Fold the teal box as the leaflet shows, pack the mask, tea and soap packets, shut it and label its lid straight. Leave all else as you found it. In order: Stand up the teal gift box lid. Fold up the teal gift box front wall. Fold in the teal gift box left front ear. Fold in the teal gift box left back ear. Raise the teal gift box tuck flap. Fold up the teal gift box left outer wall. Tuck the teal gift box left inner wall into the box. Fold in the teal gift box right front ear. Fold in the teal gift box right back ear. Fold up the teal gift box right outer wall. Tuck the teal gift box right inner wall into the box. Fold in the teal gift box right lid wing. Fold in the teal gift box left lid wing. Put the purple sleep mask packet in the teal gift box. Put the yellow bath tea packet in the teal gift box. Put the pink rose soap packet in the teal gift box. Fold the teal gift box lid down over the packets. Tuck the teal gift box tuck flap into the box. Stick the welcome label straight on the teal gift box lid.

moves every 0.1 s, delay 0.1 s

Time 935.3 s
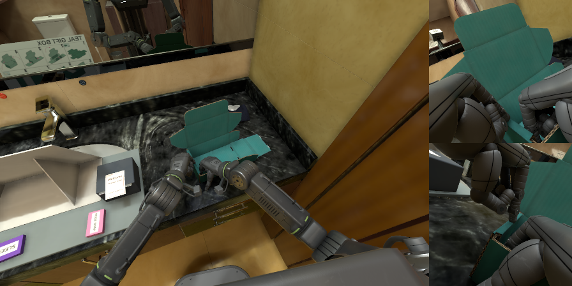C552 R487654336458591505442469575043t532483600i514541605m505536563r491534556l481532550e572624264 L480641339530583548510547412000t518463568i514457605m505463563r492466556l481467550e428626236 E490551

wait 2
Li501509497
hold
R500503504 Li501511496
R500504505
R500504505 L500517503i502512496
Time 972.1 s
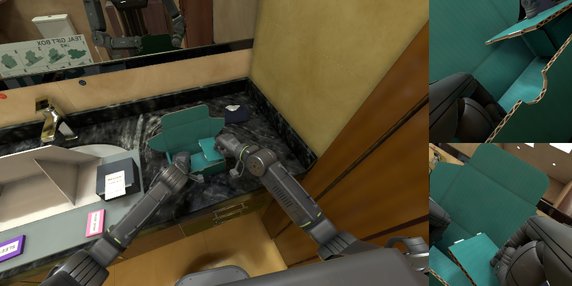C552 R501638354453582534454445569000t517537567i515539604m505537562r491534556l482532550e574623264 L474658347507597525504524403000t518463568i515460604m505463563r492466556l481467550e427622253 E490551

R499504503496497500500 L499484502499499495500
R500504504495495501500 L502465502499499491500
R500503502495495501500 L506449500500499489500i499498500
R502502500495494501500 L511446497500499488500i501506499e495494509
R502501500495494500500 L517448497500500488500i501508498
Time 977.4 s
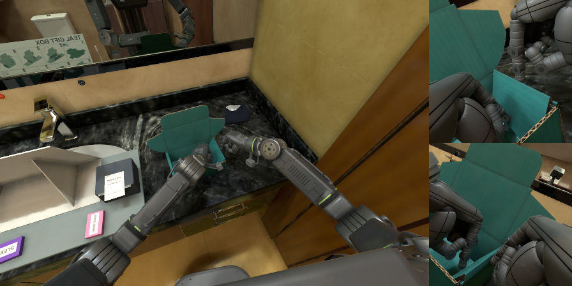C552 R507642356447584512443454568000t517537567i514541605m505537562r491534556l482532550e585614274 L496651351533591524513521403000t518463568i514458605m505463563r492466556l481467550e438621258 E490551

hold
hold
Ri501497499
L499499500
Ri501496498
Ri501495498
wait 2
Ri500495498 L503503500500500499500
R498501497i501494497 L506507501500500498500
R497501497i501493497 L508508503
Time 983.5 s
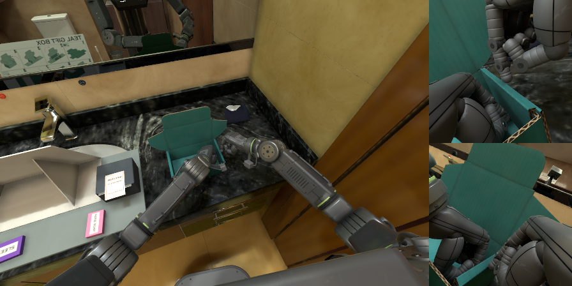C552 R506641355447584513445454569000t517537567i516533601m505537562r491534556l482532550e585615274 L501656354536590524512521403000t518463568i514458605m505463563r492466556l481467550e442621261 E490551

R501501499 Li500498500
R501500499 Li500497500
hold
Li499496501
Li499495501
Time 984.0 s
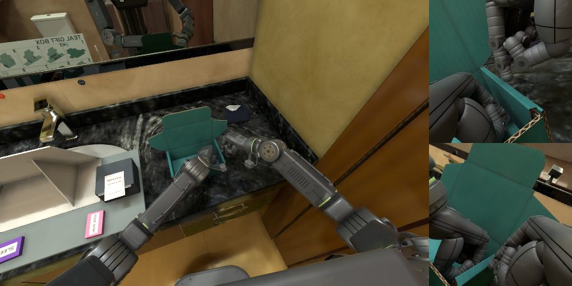C552 R507641354447584513444454569000t517537567i516533601m505537562r491534556l482532550e586614273 L501656353536590524512521403000t518463568i515460605m505463563r492466556l481467550e442621259 E490551

Li499495501
hold
R499498498500501499500 Li499495501
R500494497500503499500 L499500499
R498491496500503497500 L499501499i499494501
R495490496500501493500 Li499494501
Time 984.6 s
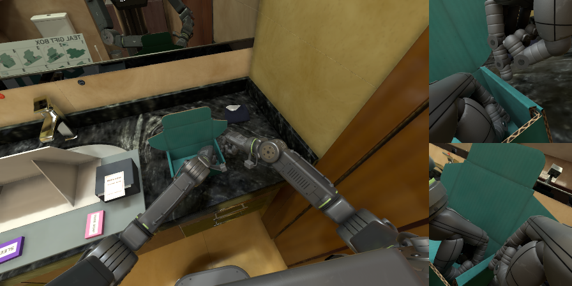C552 R507640354449585514445455570000t517537567i516533601m505537562r491534556l482532550e586614272 L501656353536590524512521403000t518463568i514459605m505463563r492466556l481467550e442621259 E490551

R492493496500498490500i499503502
R491497497501496490500i498506503 L499501499
R493501498501496492500
R496504498i499503501
R498506498 L500500499
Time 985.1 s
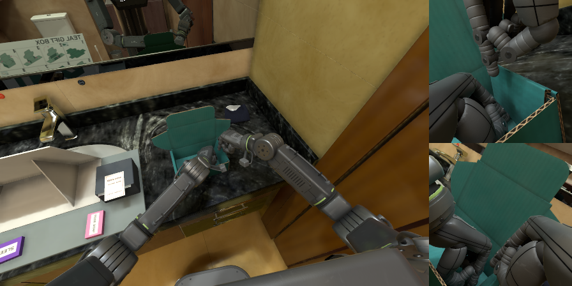C552 R505639353459590513438462568000t517537567i515539604m505537562r491534556l482532550e584614274 L501657353536590524512521403000t518463568i514457605m505463563r492466556l481467550e442621259 E490551

R499507498500500499500i500501500 L500500499i500496500
R499505499 Li500497500
R499503499
Ri500501501
Ri500501500
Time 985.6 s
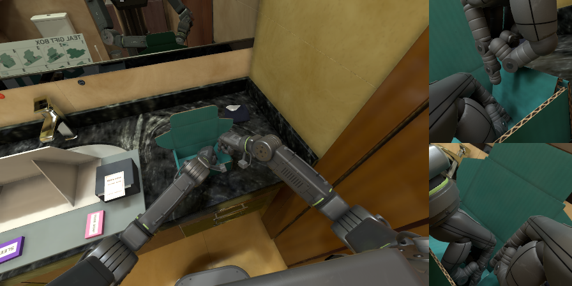C552 R504641353460591513437462568000t517537568i515538604m505537562r491534556l482532550e584615274 L501657353536590524512521403000t518463568i514458605m505463563r492466556l481467550e442621259 E490551

R500500499 Li499496500
Ri499502501 Li499496500
Ri499500500 Li499496500
R500500499499500499500i500499500 Li499496500
R504502500495500495500i500501500
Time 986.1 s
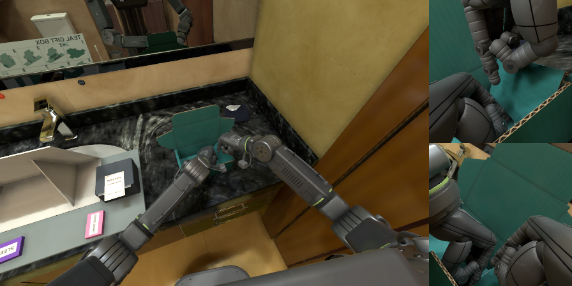C552 R504642353460591513437462568000t517537567i515540604m505537562r491534556l482532550e584615274 L501657353536590524512521403000t518463568i514458605m505463563r492466556l481467550e442621259 E490551

R508504502491499492500i500501500
R510506503490499491500
R510506503491499492500
R508506502i500501500
R506505501497500497500
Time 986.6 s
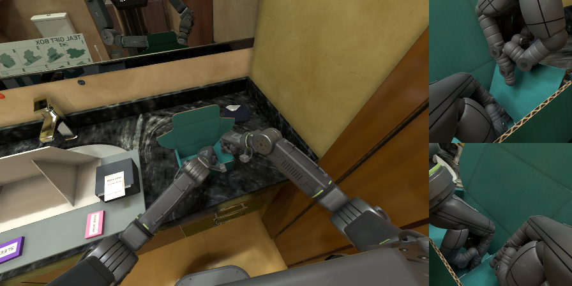C552 R508644354469595502433477571000t517537568i515538604m505537562r491534556l482532550e584612278 L501657353536590524512521403000t518463568i514458605m505463563r492466556l481467550e442621259 E490551

Ri499503501
Li500499500
Ri499504501 Li500501500
Ri500502501 Li500502500
Ri500502501
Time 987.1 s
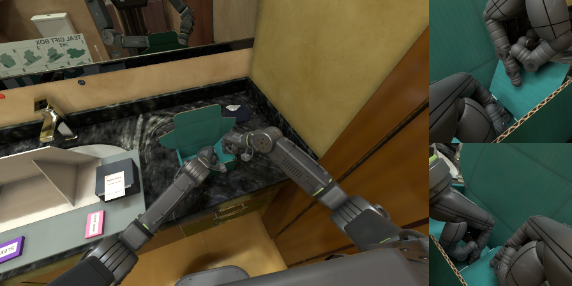C552 R509645354471596500433479571000t517537568i515539604m505537562r491534556l482532550e584612279 L501657353536590524512521403000t518463568i514460605m505463563r492466556l481467550e442621259 E490551

Ri499503501
hold
L497496499500502500500
L494492499500505501500e485495508
L493486501499506502500
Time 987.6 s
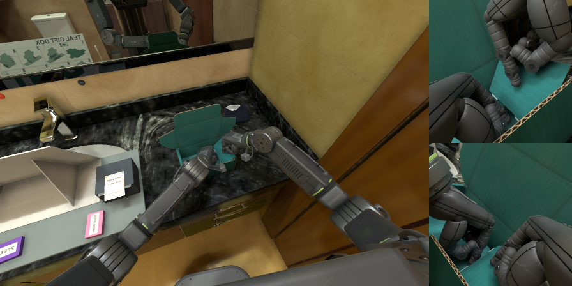C552 R509645354471596500433479571000t517537567i514541605m505537562r491534556l482532550e584612279 L500656353536590523510521403000t518463568i514460604m505463563r492466556l481467550e441621259 E490551

L496482502498506503500
L501484505498505503500
R500500499 L507488506498505502500
L510496506498504502500
L511500505
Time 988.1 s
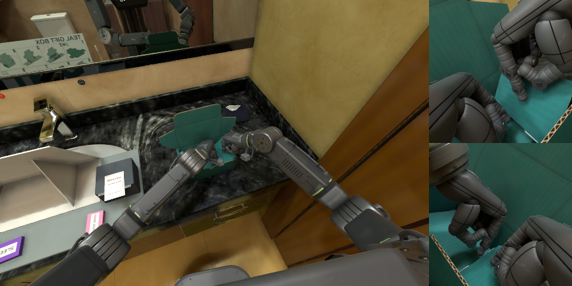C552 R509645354471596500433479571000t517537567i514541605m505537562r491534556l482532550e584612279 L501651355534592518502519402000t518463568i514460604m505463563r492466556l481467550e437617264 E490551

Ri500499500 L508502503
hold
hold
L500500499
hold
hold
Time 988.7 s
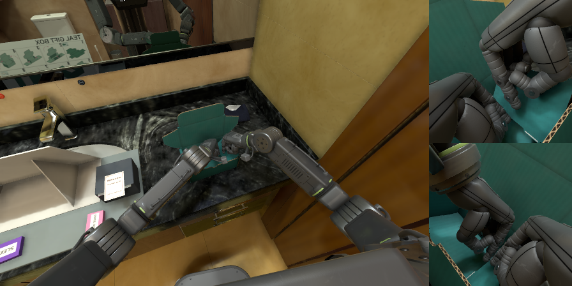C552 R510645354471596500433479571000t517537567i514541605m505537562r491534556l482532550e584612279 L503651356534593517500518402000t518463568i514460604m505463563r492466556l481467550e440616267 E490551

L497495499500499500500
L495490498500498500500
L494485499
L496485500500498500500
L502486503
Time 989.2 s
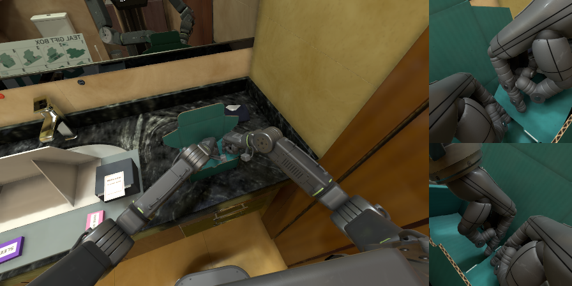C552 R509645354471596500433479571000t517537567i514541605m505537562r491534556l482532550e584612279 L502648356534593518502518402000t518463568i514460604m505463563r492466556l481467550e439616267 E490551

L507491504
L509496504
L508501503
L505502501
Ri500499500
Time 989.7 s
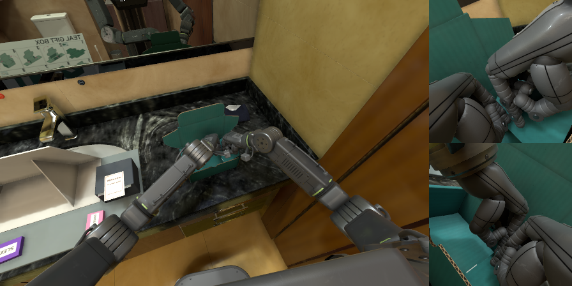C552 R509645354471596500433479571000t517537567i514541605m505537562r491534556l482532550e584612279 L505646358533593518503518402000t518463568i514460604m505463563r492466556l481467550e441615269 E490551

Li500501500
hold
hold
R504491501502500501500i500501500 L500500499i500499500
R510483503503499503500
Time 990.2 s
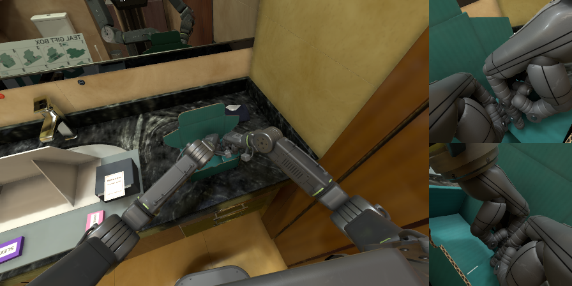C552 R510645354471596500433479571000t517537567i515539604m505537562r491534556l482532550e584612279 L505646358533593518503518402000t518463568i515461604m505463563r492466556l481467550e442615269 E490551

R516478506505500505500
R520480509506501507500
R525485514508503509500i500501501 Li500499500
R528493517508504510500
R524502516507504509500
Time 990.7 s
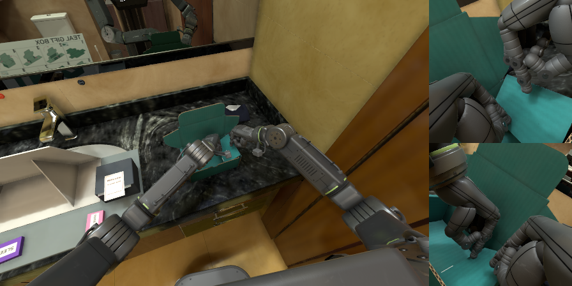C552 R517638359462592509437467570000t517537568i515538604m505537562r491534556l482532550e589609278 L505646358533593518503518402000t518463568i515462604m505463563r492466556l481467550e442615269 E490551

R516509513505503506500i499502501
R505511506
R496508500
R491504496
R490502495 Li499497501
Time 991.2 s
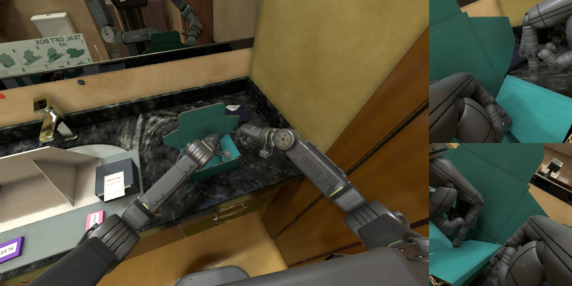C552 R521641363456589515441459570000t517537567i515540604m505537562r491534556l482532550e590610275 L505646358533593518503518402000t518464568i515463604m505463563r492466556l481467550e442615269 E490551

R492501496
Li499495502
hold
Li499495501
hold
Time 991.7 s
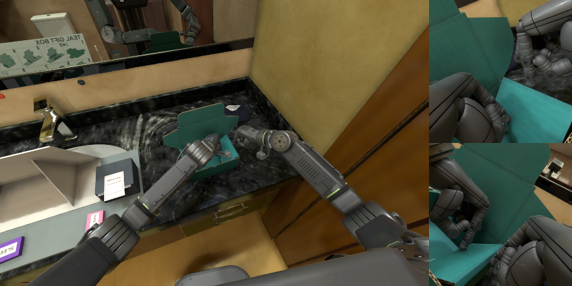C552 R519641362456589515441459570000t517537567i515540604m505537562r491534556l482532550e589611275 L505646358533593518503518402000t518463568i514459605m505463563r492466556l481467550e442615269 E490551

hold
L502504500
R498500499 L505509500
Ri500502501 L508513501
R497500499 L509514501i500500501
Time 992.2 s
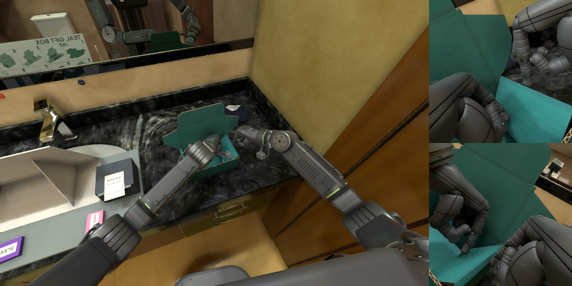C552 R519641362456589515441459570000t517537567i515539604m505537562r491534556l482532550e589611275 L506648358533593518503518402000t518463568i514456605m505463563r492466556l481467550e443615269 E490551

L509512502i500501500e508496506
R497501499 L509511503e506494508
L508509503e505493509
L508508503i500501500e506494508
R498501499i499502501 L508506502i500501500e505494508
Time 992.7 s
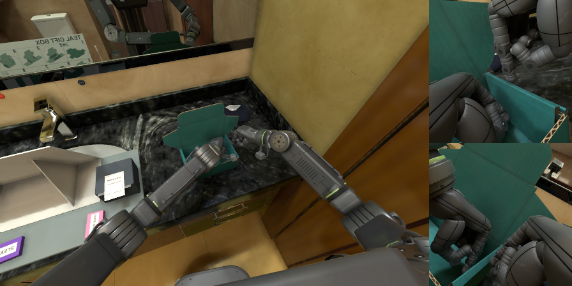C552 R519641362456589515441459570000t517537567i515540604m505537562r491534556l482532550e588611276 L510654359533593518503518402000t518463568i514458605m505463563r492466556l481467550e446614271 E490551

R497501499 L507505502i500501500e505494508
L505503501i500502499
Ri499503501
hold
Ri499504501 Li500501500
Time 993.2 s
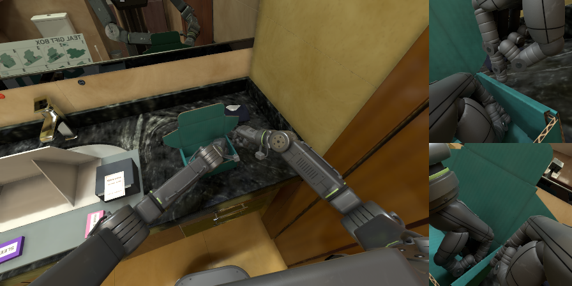C552 R518641362456589515442459570000t517537567i515539604m505537562r491534556l482532550e588611276 L512655360533593518503518402000t518463568i515460604m505463563r492466556l481467550e448612273 E490551

Li499500500
Ri499504501 Li500501500
Ri499505501 L501501499i500499500
L501503499e500498503
L501505499e499496504
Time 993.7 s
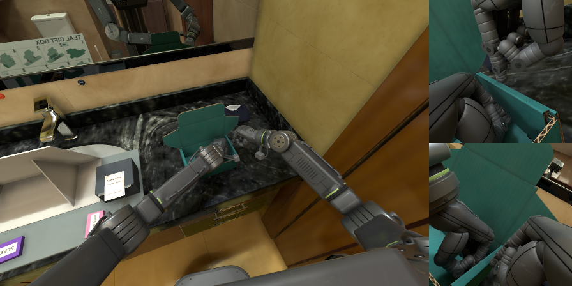C552 R518641362456589515442459570000t517537567i515539604m505537562r491534556l482532550e588611276 L513656360533593518503518402000t518463568i515462604m505463563r492466556l481467550e448612273 E490551

L500506499e498496505
Ri499506502 L500507499i499496501e499496505
R499500499 L500507500e500496505
L500506500e500496504
Li499495502
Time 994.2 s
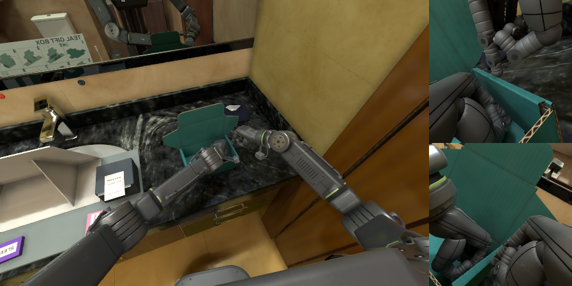C552 R518641362456589515441459570000t517537567i514540605m505537562r491534556l482532550e588611276 L513658361533592518503518402000t518464568i515463603m505463563r492466556l481467550e447611275 E490551

Li499493502
Ri499504501
Li499495501
hold
Li499494502
R499498500 Li499495502
R500496499 Li499493502
R499493498i499503501
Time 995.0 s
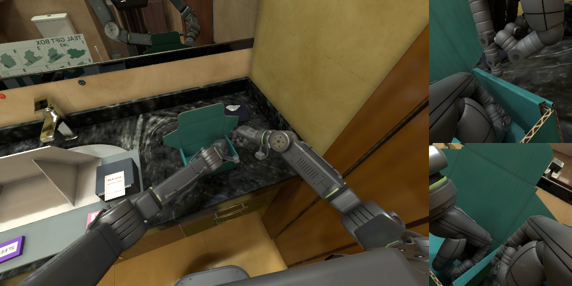C552 R519641362456589515441459570000t517537567i514541605m505537562r491534556l482532550e588611276 L513658361534592518503518402000t518464568i515463603m505463563r492466556l481467550e447610276 E490551

R497491496500498499500 Li498492502
R495492495500494497500i500498499
R493494494500491496500i501496499 Li498491503
R494497496500492496500
Li498490503
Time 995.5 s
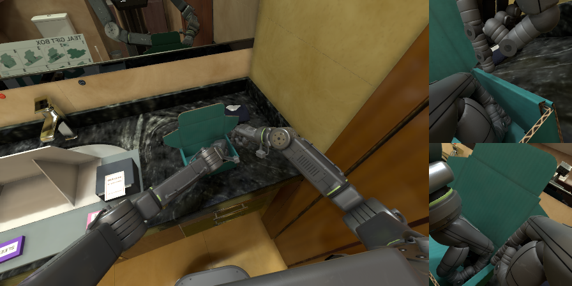C552 R517638360458590512435461566000t517537567i514542605m505537562r491534556l482532550e589610278 L513658361534592518503518402000t518464568i515463604m505463563r492466556l481467550e447610276 E490551

Li498489503
Li498488503
Li498487503
hold
R500500500 Li498488503
hold
R500501501
Li498487503
hold
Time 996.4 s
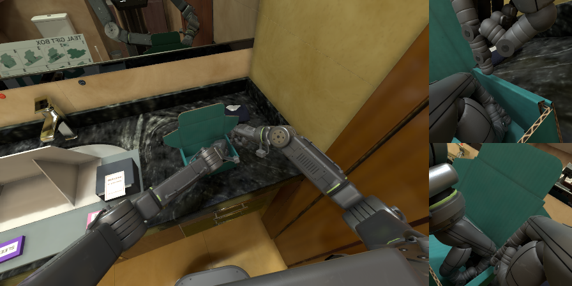C552 R517638360459591511433462564000t517537567i515540605m505537562r491534556l482532550e589609279 L513658361534592518503518402000t518463568i515462604m505463563r492466556l481467550e447610276 E490551

hold
R500503500 Li497486503
R500505500
R500508500
R500508500
R499508500 Li497485504
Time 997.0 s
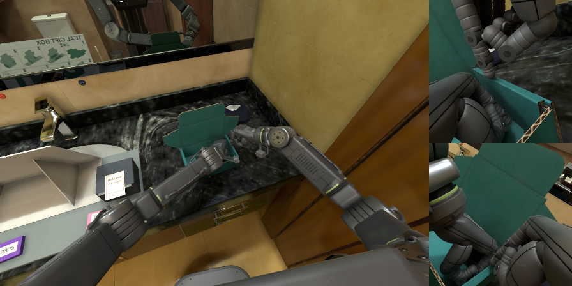C552 R517640360459591511433462564000t517537567i515540605m505537562r491534556l482532550e589610279 L513658361534592518503518402000t518463568i515462604m505463563r492466556l481467550e447610277 E490551

R499510500
R499510500499500500500 Li497485503
Li497485503
R500509501 Li497483504
Ri499499500 Li497487504
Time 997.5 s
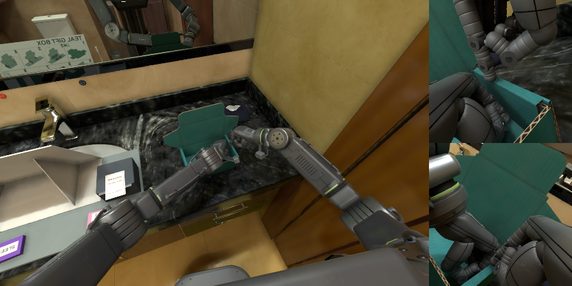C552 R517641361459590511434461564000t517537567i515541605m505537562r491534556l482532550e588610279 L513658361534592518503519402000t518463568i514459604m505463563r492466556l481467550e447610277 E490551

hold
hold
R500507502499501499500 L499506502
R500502501499506499500 L497502501
R501496501499511500500 L494497500
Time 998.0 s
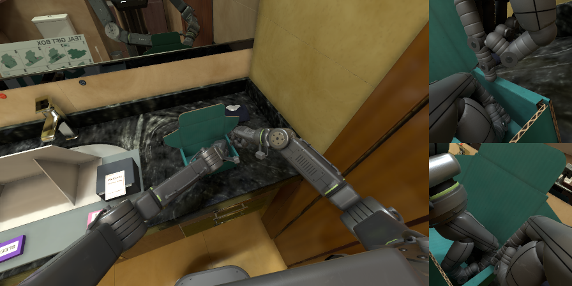C552 R517641361458590512434461564000t517537567i514541605m505537562r491534556l482532550e588610279 L513658361534592518503519402000t518463568i514460605m505463563r492466556l481467550e447610277 E490551

R506489503498513502500 L488493498500500503500
R513481505498513504500 L481489494500500505500i498491501
R520476507497511506500 L473486488501500508500i500502500
R525476510497510508500i500501500 L467488485502500510500i501509498
R525480517496510509500 L463492484502500511500i502510498
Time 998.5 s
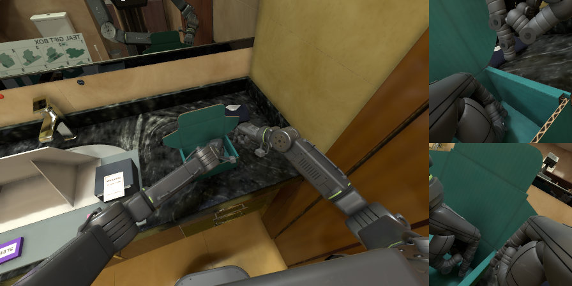C552 R520636361457589515447462575000t517537567i515539604m505537562r491534556l482532550e591610274 L507655358529594518502518402000t518463568i513449607m505463563r492466556l481467550e440611274 E490551

R524483523497511510500 L462497485502501512500i501507498
R523485527497512510500 L461500485502501512500i501504499e469499491
R521487526497512509500i500501501 L463502486503501512500e471498491
R514490519498509506500 L470507488502501509500i500501500
R507494509 L480513491501501506500
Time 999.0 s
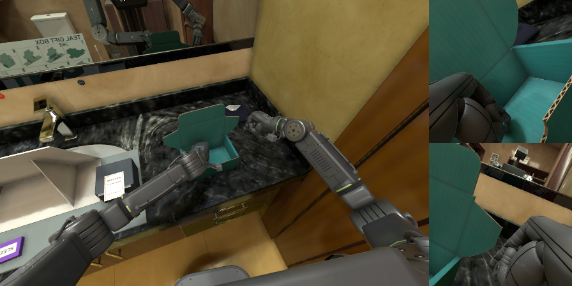C552 R531629371448583518465460585000t517537568i515538604m505537562r491534556l482532550e592608276 L491653352513597521498522402000t518463568i515459605m505463563r492466556l481467550e427611270 E490551

Ri499502501 L489518495
L495519497
L498514498
hold
hold
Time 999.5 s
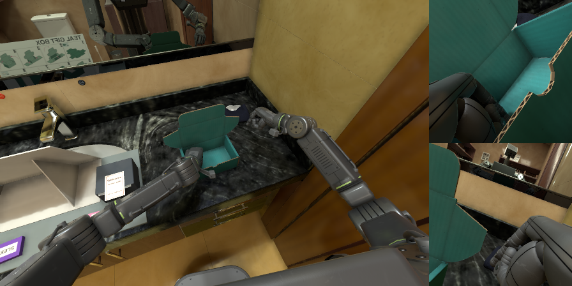C552 R533627374447582520470459586000t517537567i514540604m505537562r491534556l482532550e591608278 L486658351508597523496524403000t518463568i514460605m505463563r492466556l481467550e425612268 E490551

hold
hold
hold
R494502512498499501500
R489505523496498503500
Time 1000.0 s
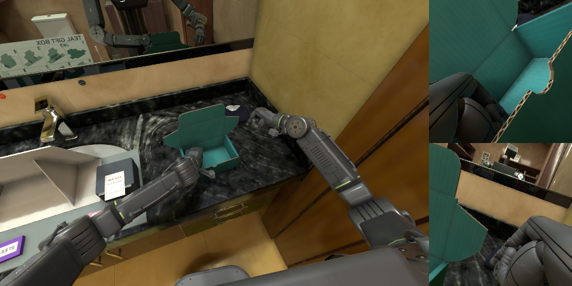C552 R532627375447582520470459586000t517537567i515540604m505537562r491534556l482532550e591608278 L486658352508597524496524403000t518463568i514460605m505463563r492466556l481467550e425612268 E490551

R484506528495497503500
R482506524495498503500
R480506513496499502500
R478505502497500501500
R482504491498500500500
